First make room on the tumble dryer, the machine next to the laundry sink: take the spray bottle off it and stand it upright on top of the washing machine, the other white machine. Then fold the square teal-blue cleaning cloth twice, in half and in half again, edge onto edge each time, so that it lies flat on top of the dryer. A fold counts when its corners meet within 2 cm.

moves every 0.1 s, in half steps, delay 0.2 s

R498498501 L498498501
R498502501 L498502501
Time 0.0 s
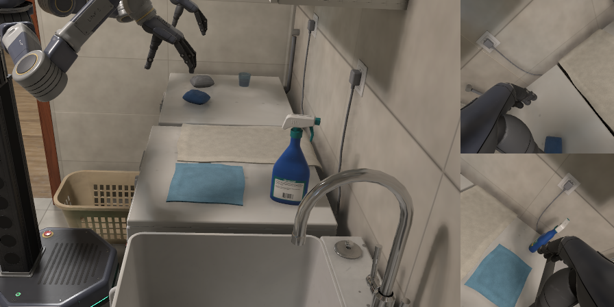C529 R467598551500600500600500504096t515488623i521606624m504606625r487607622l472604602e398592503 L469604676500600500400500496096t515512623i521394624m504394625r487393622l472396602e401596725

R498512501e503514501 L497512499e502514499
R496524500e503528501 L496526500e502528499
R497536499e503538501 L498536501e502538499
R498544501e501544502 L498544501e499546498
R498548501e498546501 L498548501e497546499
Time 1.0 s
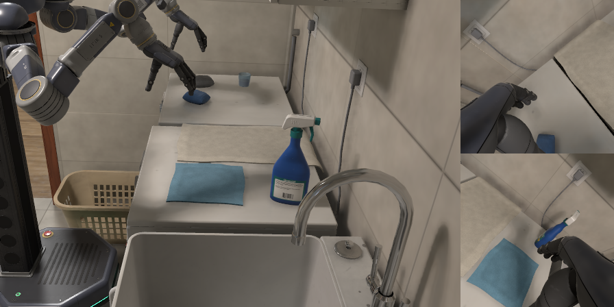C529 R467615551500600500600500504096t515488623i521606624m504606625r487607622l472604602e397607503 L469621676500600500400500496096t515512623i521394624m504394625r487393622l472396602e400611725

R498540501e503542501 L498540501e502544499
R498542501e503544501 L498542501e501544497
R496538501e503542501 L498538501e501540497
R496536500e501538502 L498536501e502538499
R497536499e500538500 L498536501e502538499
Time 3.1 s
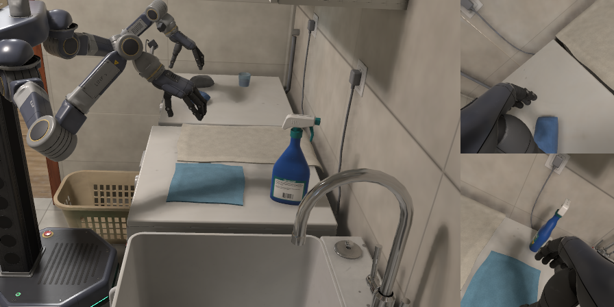C529 R481629547519597516597484482070t515504624i521589626m504590625r488590622l473592608e399634504 L465643696500600500400500496096t515512623i521394624m504394625r487393622l472396602e389638732

R567460475529538468500t500502500i500499500m500499500 L479500610
R568460477529538468500t501516498i500490499m500492499 L481500599
R568462477529536470500t499492500i500502500m500498500 L487500575
R568464477529536470500t500494500m500499500 L491500546
R570472476527536471500e532506533 L495498521
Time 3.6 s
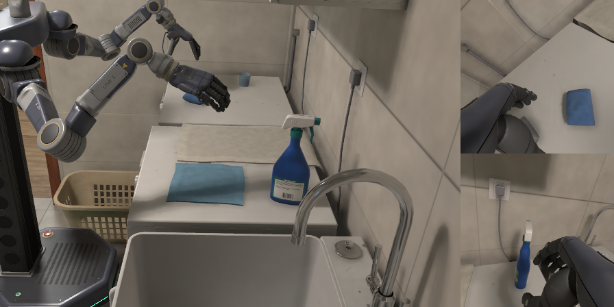C529 R501617540553580528577469443047t515519624i521579625m504582625r488582622l473584609e404637509 L460642727500600500400500496096t515512623i521394624m504394625r487393622l472396602e375641738

R573482477527536471500e533504537
R574492477527536471500 L497498499
R577504478529536470500
R577506478527536471500
R571506480524532472500
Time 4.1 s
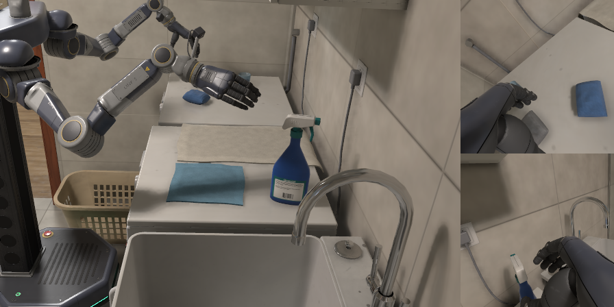C529 R523609534581554524544473414053t515513624i521581625m504581625r488582622l473584609e414638519 L459642733500600500400500496096t515512623i521394624m504394625r487393622l472396602e374640738

R553504487519524478500
R531502491514516486500
R512500493506508493500
R500500496501504497500
hold
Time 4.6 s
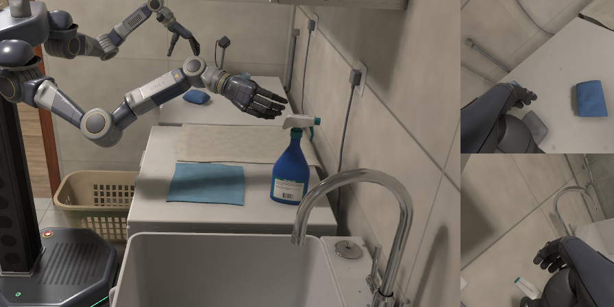C529 R541610529594531511516486402053t515513624i521581625m504581625r488582622l473584609e422638533 L459643733500600500400500496096t515512623i521394624m504394625r487393622l472396602e373641738

R497500499
hold
hold
R497498497 L497498497
hold
R495498498
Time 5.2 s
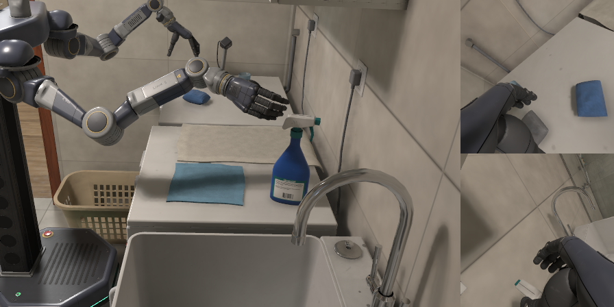C529 R542610529595530510514486402053t515513624i521581625m504581625r488582622l473584609e423637534 L459643733500600500400500496096t515512623i521394624m504394625r487393622l472396602e373641738

Re499496496 L497498499
hold
hold
R504506499
R513514500 L497498499
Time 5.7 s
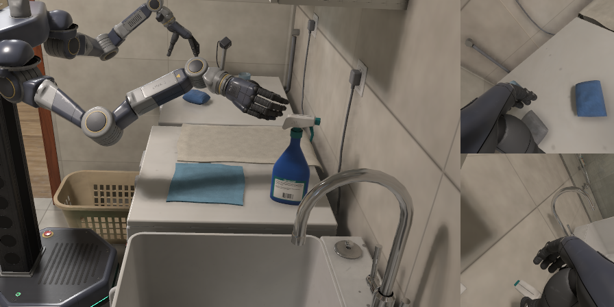C529 R541610529595530510514486402053t515513624i521581625m504581625r488582622l473584609e423637533 L459642733500600500400500496096t515512623i521394624m504394625r487393622l472396602e373641738

R522526502
R529534502
R533538503500498500500
R530538501
R522528501
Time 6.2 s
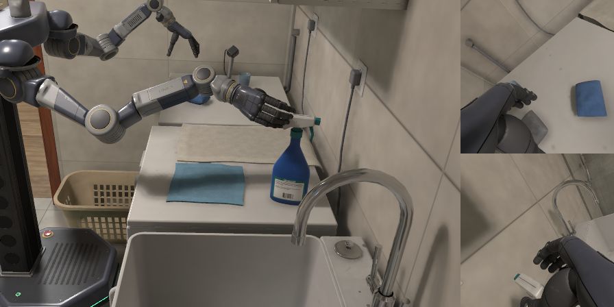C529 R547617529595530510515486402053t515513624i521581625m504581625r488582622l473584609e424637536 L459642733500600500400500496096t515512623i521394624m504394625r487393622l472396602e373641738

R513518500
R504508500
hold
hold
Rt500505500i500496500m500496500r500496500l500495500
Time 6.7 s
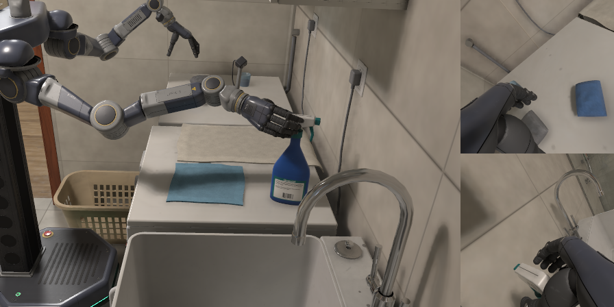C529 R552622530595531510515486402053t515513624i521581625m504581625r488582622l473584609e426635540 L459642733500600500400500496096t515512623i521394624m504394625r487393622l472396602e373641738

Ri500495500r500495500l500494500
Ri500495500m500495500r500495500l500494500
Rt500504500i500495500m500495500r500495500l500494500
Ri500496500r500495500l500494500
Rt500503500i500495500m500496500r500495500l500495500
Rt500503500i500496500m500496500r500495500l500495500
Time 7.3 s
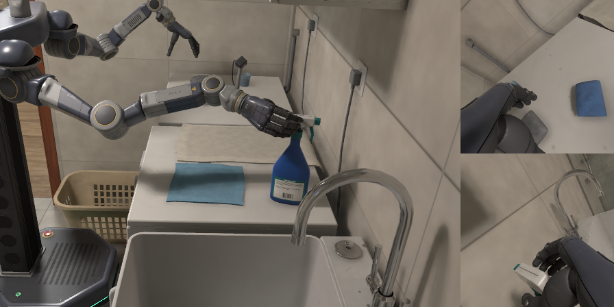C529 R552622530595531510515486402043t515518624i521576625m504576625r488576622l473577609e426635540 L459642733500600500400500496096t515512623i521394624m504394625r487393622l472396602e373641738

Rt499503500i500501500m500496500r500495500l500495500
Rt499504500i500501500m500496500r500495500l500495500
Rm500496500r500495500l500495500
Rt500504500m500496500r500495500l500495500
Rt500504500m500501500r500495500l500495500
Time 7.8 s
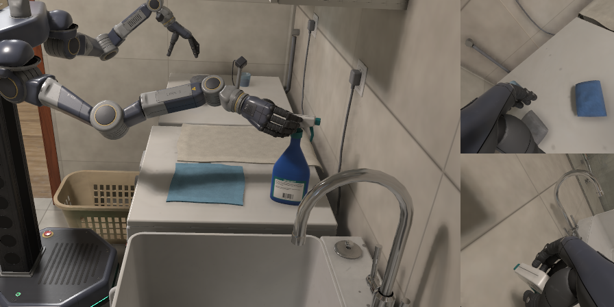C529 R552623530595531510515486402034t515523624i521574625m504569625r488568622l473568609e426635540 L459642733500600500400500496096t515512623i521394624m504394625r487393622l472396602e373641738

Rt500504500m500501500r500495500l500495500
Rt500504500r500495500l500496500
Rt500504500r500499500l500495500
Rt500504500l500495500
Rt500501500l500495500
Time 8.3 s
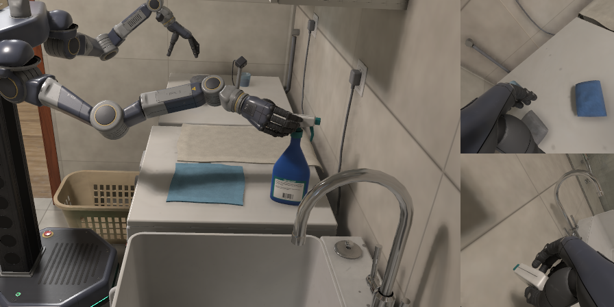C529 R552622530595531510515486402028t515528624i521574625m504569625r488561622l472560609e426635540 L459642733500600500400500496096t515512623i521394624m504394625r487393622l472396602e373641738

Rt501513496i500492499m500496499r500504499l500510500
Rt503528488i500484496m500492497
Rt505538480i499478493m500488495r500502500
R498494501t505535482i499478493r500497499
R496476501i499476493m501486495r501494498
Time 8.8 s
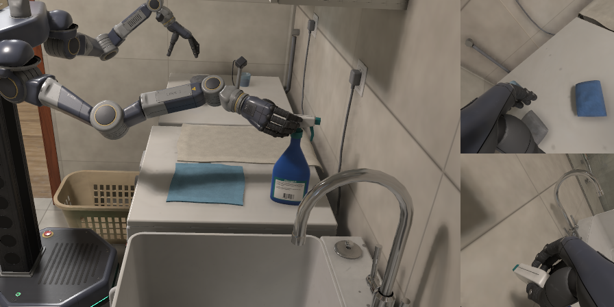C529 R553623530595531510515486402021t515535623i521572625m504569625r487566621l472566609e426635540 L459642733500600500400500496096t515512623i521394624m504394625r487393622l472396602e373641738

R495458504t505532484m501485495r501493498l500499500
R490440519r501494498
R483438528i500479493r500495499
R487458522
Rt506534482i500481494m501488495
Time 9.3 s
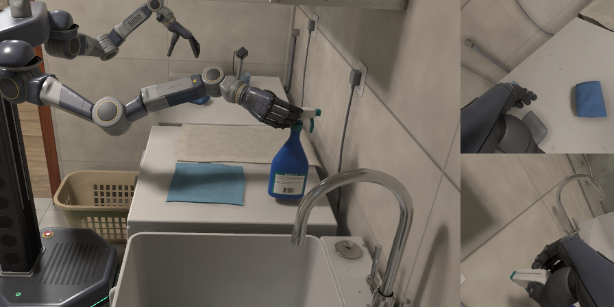C529 R552615532594531510515486402018t514535623i520569625m504567625r488565621l472567609e427633541 L459642733500600500400500496096t515512623i521394624m504394625r487393622l472396602e373641738

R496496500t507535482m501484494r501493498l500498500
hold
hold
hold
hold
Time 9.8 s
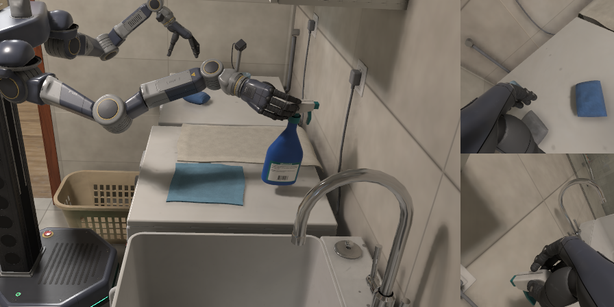C529 R551612534595531510515486402015t516537622i521566624m503568626r487564622l472565609e427631542 L459642733500600500400500496096t515512623i521394624m504394625r487393622l472396602e373641738

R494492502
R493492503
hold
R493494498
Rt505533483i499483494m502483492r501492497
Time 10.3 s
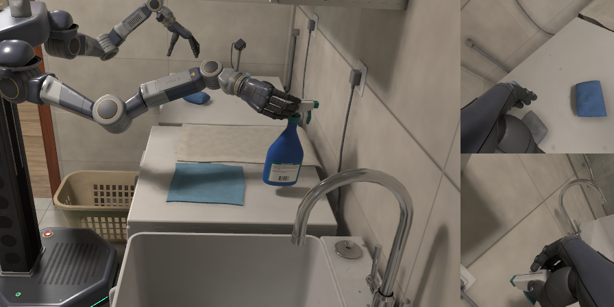C529 R551612534595531510515486402015t515537622i521566624m503568626r487565622l472565609e427631542 L459642733500600500400500496096t515512623i521394624m504394625r487393622l472396602e373641738

hold
R496494508e501490502
R496492525502496499500
R495490551500490500500
R497490584499484498500
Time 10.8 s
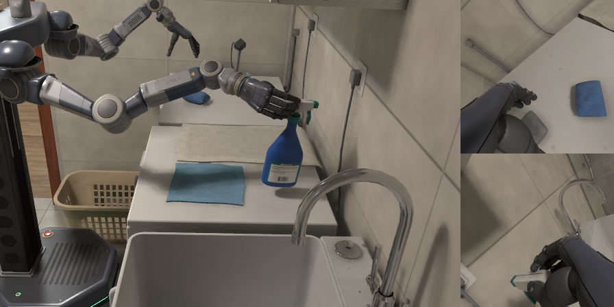C529 R551612535595531511516486402015t515536623i522565624m504568625r488565622l472565609e427631542 L459643733500600500400500496096t515512623i521394624m504394625r487393622l472396602e373641738

R497492608501480497500
R496490621500478496500
R491490625499478496500e507502536
R486494623499478498500e506500534
R483494620501478497500e504504535
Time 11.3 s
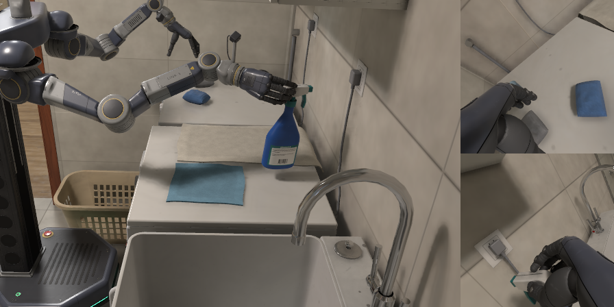C529 R551611563592529527532485406015t515536623i522565624m504567625r488564621l472565609e429633548 L459643733500600500400500496096t515512623i521394624m504394625r487393622l472396602e373641739

R478494619500478496500e505506537
R474494620499476496500e505504537
R470494620499476498500e503504537
R465494618499478498500e501504538
R460494615499478496500e501504538
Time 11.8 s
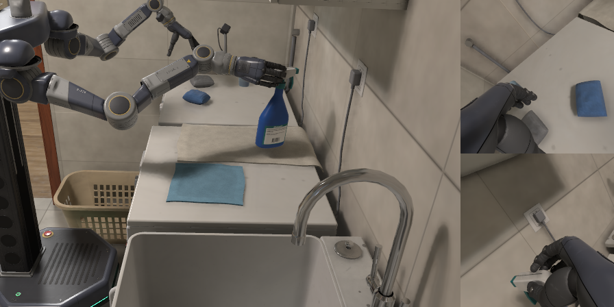C529 R546610598585527546551483415015t515536623i522565624m504567625r488564621l472565609e430635557 L459643733500600500400500496096t515512623i521394624m504394625r487393622l472396602e373641738

R455494615500476496500e501504536
R452494612501476497500e501502536
R448494611499478498500e498504539
R444494608499478496500e498504539
R440494608499478496500e497500537
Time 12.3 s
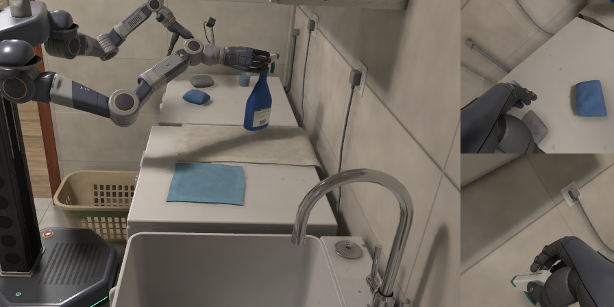C529 R534610631574525563567481428015t515536623i522565624m504567625r488564621l472565609e430637566 L459643733500600500400500496096t515512623i521394624m504394625r487393622l472396602e373641738

R435494605499478498500e495500538
R431494602501476497500e494502536
R428494599500476496500e494502536
R428498593499478496500e492504535
R435506578499482498500e490508531
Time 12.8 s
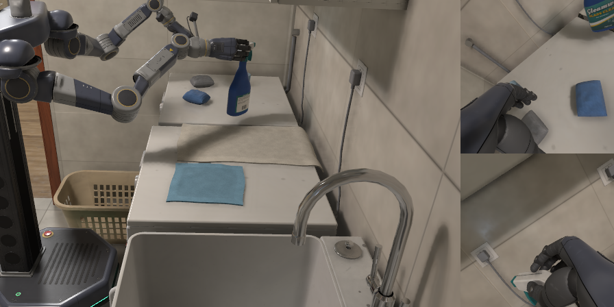C529 R517610662559523577580479444015t515536623i522565624m504567625r488563621l472565609e428638577 L459643733500600500400500496096t515512623i521394624m504394625r487393622l472396602e373640738

R449518557499486498500e491512522
R469532533501490497500e493518511
R487536511
R494528500
R494516496
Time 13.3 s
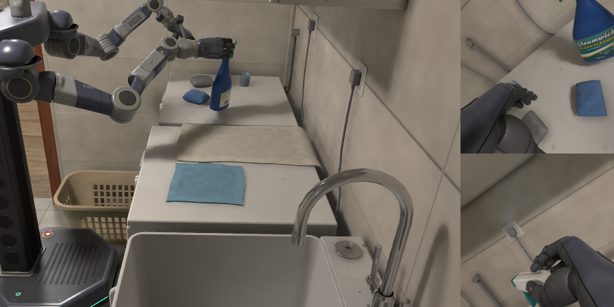C529 R504616680549523584587477456015t517536623i521565624m504566625r488562621l472565609e426642583 L459643733500600500400500496096t515512623i521394624m504394625r487393622l472396602e373641738

R496508495
R497502497500500500500
hold
hold
hold
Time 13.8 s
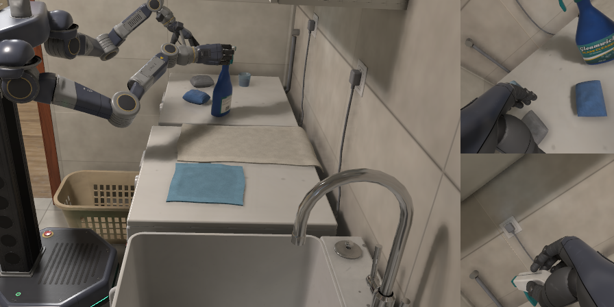C529 R504621680549523584587477456015t516536623i522565624m504567625r488562621l472565609e425645583 L459642733500600500400500496096t515512623i521394624m504394625r487393622l472396602e373640738

R497500497t502521491i499490497m500490496r500497499
Rt500504499i500498500m500498500r500499500
Rt500499500i500501500m500501500r500501500l500501500
Rt500498500i500503500m501502500r500503500l500503500
R499500498t500497500i500505500m501504500r500504500l500505500
Rt500491500i500508500m500506499r500507500l500508500
Rt499484501i500512501m500509500r500510500l500511500
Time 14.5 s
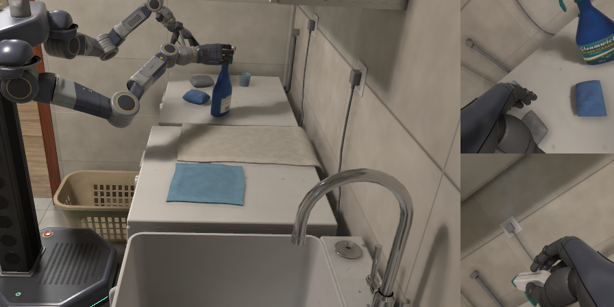C529 R503621680549522584587477456019t516534623i522566625m504569626r488564621l472566609e425645583 L458642733500600500400500496096t515512623i521394624m504394625r487393622l472396602e373641738

Rt499483501i499508501m499505500l500508500
Rt499486500i499502500m500501500
hold
R496494495t500498500i500501500m500502500r500504501l500504500
R491486486t500502500
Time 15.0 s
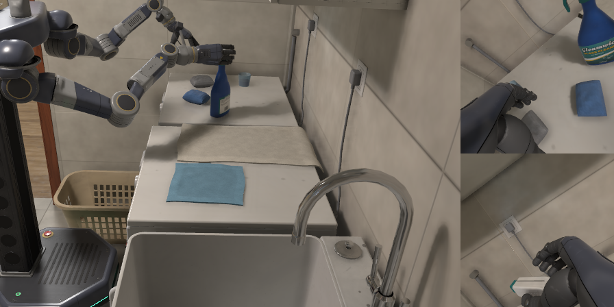C529 R503621680549523584587477456047t515515624i521578625m504576625r488575621l472577609e425645583 L459643733500600500400500496096t515512623i521394624m504394625r487393622l472396602e373641738

R485472476
R477454462r500501500
R475442450498500501500e513484461
R478440440496500501500e515478454
R489448431493498503500e513476448
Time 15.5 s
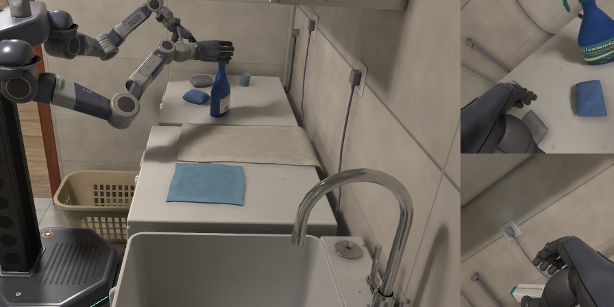C529 R501615675549523584587477456049t515514624i521578625m504578625r487579622l472581609e426645579 L459643733500600500400500496096t515512623i521394624m504394625r487393622l472396602e374641738

R514464416485496506500e513470438
R533480400476494511500e511462427
R545490391471494513500e507456423
R548502388471494513500e503456428
R544520390469492514500
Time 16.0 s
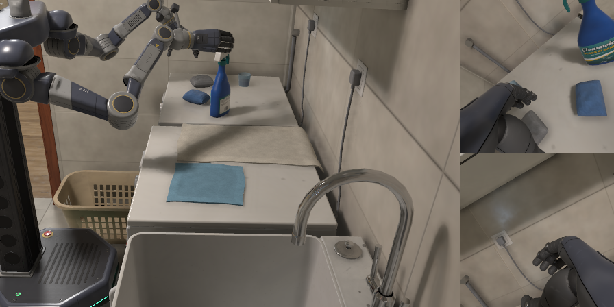C529 R502605654546535582589476461048t515515624i521578625m504578625r487579622l472581609e430638563 L459643733500600500400500496096t515512623i521394624m504394625r487393622l472396602e373640738

R537534392469492514500
R532548396469492514500
R526560398469494514500
R522566400469494514500e488492457
R521568401467492514500
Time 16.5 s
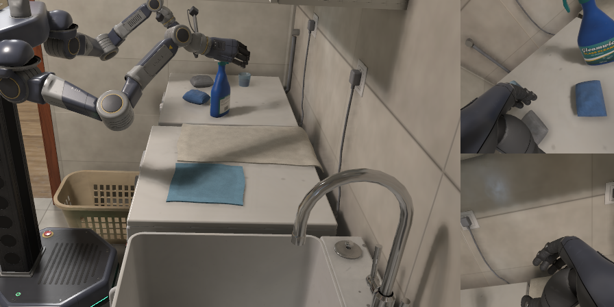C529 R514613624534563570594478474048t515515624i521578625m504578625r487579622l472581609e428631545 L459642733500600500400500496096t515512623i521394624m504394625r487393622l472396602e373641738

R518568399467492514500
R512570401469494514500
R510570400468494512500
R505570400468494512500
R502570401469494514500e489494476
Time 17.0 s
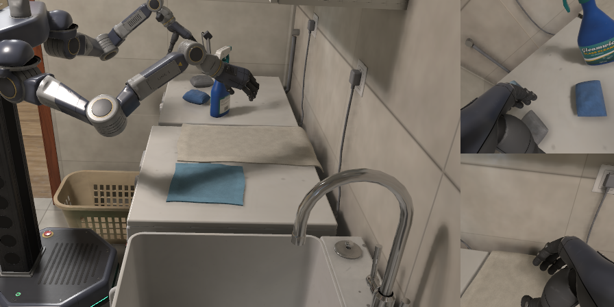C529 R519633596520585549598485486048t515515624i521578625m504578625r487579622l472581609e425630535 L459642733500600500400500496096t515512623i521394624m504394625r487393622l472396602e373641738

R500570402469492514500
R495568401469492514500
R492570403469494514500
R489568408468494512500
R488560421472494510500
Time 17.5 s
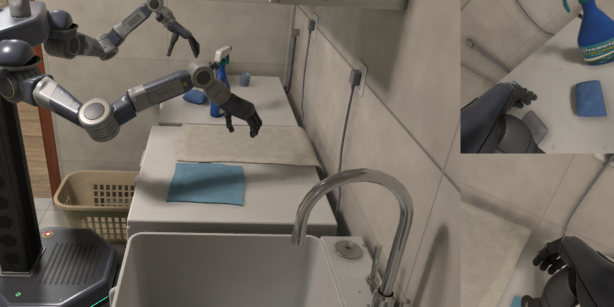C529 R520653568506597522600495496048t515515624i521578625m504578625r487579622l472581609e422631529 L459642733500600500400500496096t515512623i521394624m504394625r487393622l472396602e373641738

R490542444482496509500
R493524464489498504500
R496510484
hold
hold
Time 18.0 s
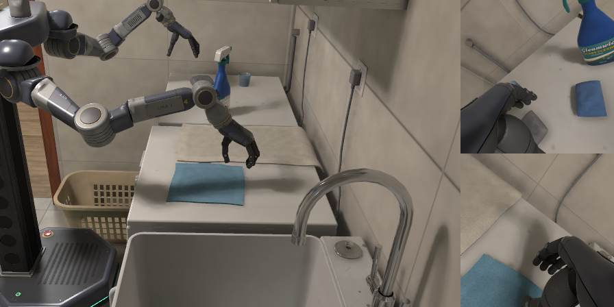C529 R518667549497600501600503500048t515515624i521578625m504578625r487579622l472581609e420633526 L459642733500600500400500496096t515512623i521394624m504394625r487393622l472396602e373641738

hold
hold
hold
R500500500
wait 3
R497510497
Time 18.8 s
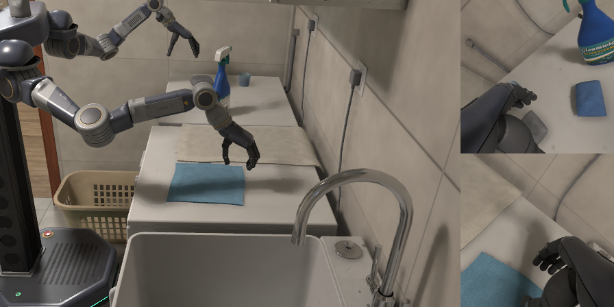C529 R518668548497600501600503500048t515515624i521578625m504578625r487579622l472581609e420633526 L459642733500600500400500496096t515512623i521394624m504394625r487393622l472396602e373641738

R497524497
R496540495498502501500e498512501
R496550495
R495546498
R496534500
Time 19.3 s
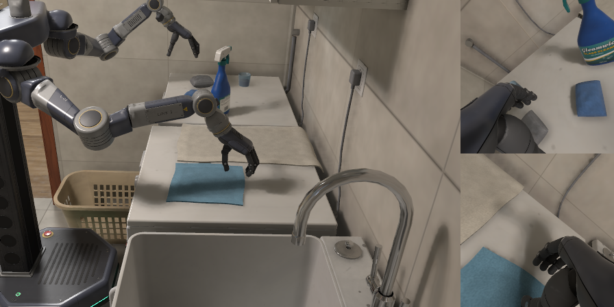C529 R518675548496600500600504500048t515515624i521578625m504578625r487579622l472581609e419635526 L459642733500600500400500496096t515512623i521394624m504394625r487393622l472396602e373641738

R498522501
R497516499
R497508499
hold
hold
